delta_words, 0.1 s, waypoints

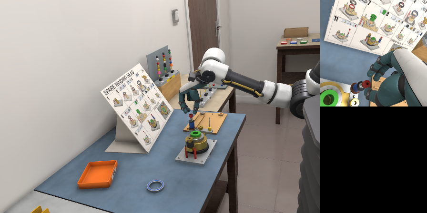R 64 422 984, 0 100 0, -74 0 67, 20, tips 15 29 124, 24 65 125, 6 64 125, -10 40 66, -21 39 59. Base. Camera 567, -5 37 93, 99 13 0

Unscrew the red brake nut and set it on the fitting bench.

R left 1 down 5 near 1 tipaway 0 open 1t500500500i500500500m500500500r500500500l500500500 B500500500
